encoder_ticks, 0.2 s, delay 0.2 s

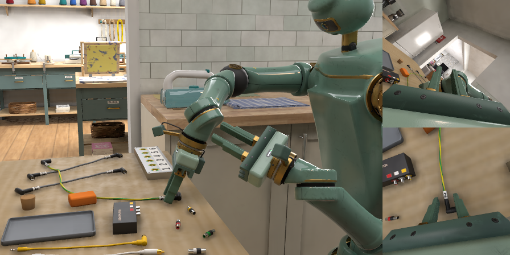R joints 110 -13 -106 60 -128 87 -126, 631 90 815, 39 -2 -92, -4 -100 1, 34. L joints 13 5 20 133 -105 51 -27, 531 223 993, 78 -50 38, -62 -51 60, 24. Torso joints 177. Camera 687 1070 1192, -11 -97 -21, -99 11 1
3301,1900,843,2726,594,3038,612,34,2199,2101,2279,3557,858,2623,1743,24,177

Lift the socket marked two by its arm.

3301,1902,843,2729,593,3037,614,0,2199,2101,2280,3557,859,2623,1742,24,177
